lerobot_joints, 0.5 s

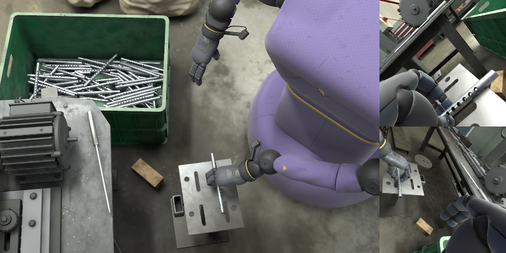R joints -51 30 25 144 25 -37 17, 282 -365 482, -8 3 -100, 100 0 -8, 82, tips 17 -8 105, 26 89 107, 7 89 107. L joints 51 -7 -88 55 -26 -32 70, 482 -157 297, 17 -14 -98, -72 66 -22, 6, tips 17 -29 104, 26 -52 106, 7 -52 106. Torso joints 26. Camera 924 53 1730, -34 -25 -91, -62 78 2
{"right_j1.pos": -51.5, "right_j2.pos": 29.6, "right_j3.pos": 25.3, "right_j4.pos": 143.8, "right_j5.pos": 25.1, "right_j6.pos": -37.4, "right_j7.pos": 16.8, "right_grip.pos": 99, "right_thumb_x.pos": 16.8, "right_thumb_y.pos": -8.5, "right_thumb_z.pos": 104.9, "right_index_x.pos": 26.3, "right_index_y.pos": 89.3, "right_index_z.pos": 106.8, "right_middle_x.pos": 7.2, "right_middle_y.pos": 89.3, "right_middle_z.pos": 106.8, "left_j1.pos": 50.9, "left_j2.pos": -7.3, "left_j3.pos": -87.8, "left_j4.pos": 54.7, "left_j5.pos": -26.2, "left_j6.pos": -32.5, "left_j7.pos": 70.4, "left_grip.pos": 8, "left_thumb_x.pos": 16.9, "left_thumb_y.pos": -29.5, "left_thumb_z.pos": 104.3, "left_index_x.pos": 26.3, "left_index_y.pos": -51.5, "left_index_z.pos": 106.2, "left_middle_x.pos": 7.2, "left_middle_y.pos": -51.5, "left_middle_z.pos": 106.3, "t1.pos": 25.6}

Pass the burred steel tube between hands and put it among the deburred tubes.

{"right_j1.pos": -34.7, "right_j2.pos": 34.3, "right_j3.pos": 18.7, "right_j4.pos": 140.8, "right_j5.pos": 35.8, "right_j6.pos": -41.0, "right_j7.pos": 25.7, "right_grip.pos": 44, "right_thumb_x.pos": 16.8, "right_thumb_y.pos": 15.2, "right_thumb_z.pos": 105.7, "right_index_x.pos": 26.3, "right_index_y.pos": 65.8, "right_index_z.pos": 106.8, "right_middle_x.pos": 7.2, "right_middle_y.pos": 65.8, "right_middle_z.pos": 106.8, "left_j1.pos": 55.6, "left_j2.pos": -0.3, "left_j3.pos": -89.1, "left_j4.pos": 74.8, "left_j5.pos": -14.3, "left_j6.pos": -44.4, "left_j7.pos": 64.5, "left_grip.pos": 0, "left_thumb_x.pos": 19.8, "left_thumb_y.pos": -51.1, "left_thumb_z.pos": 94.6, "left_index_x.pos": 26.3, "left_index_y.pos": -35.2, "left_index_z.pos": 98.1, "left_middle_x.pos": 7.2, "left_middle_y.pos": -43.3, "left_middle_z.pos": 103.1, "t1.pos": 25.3}
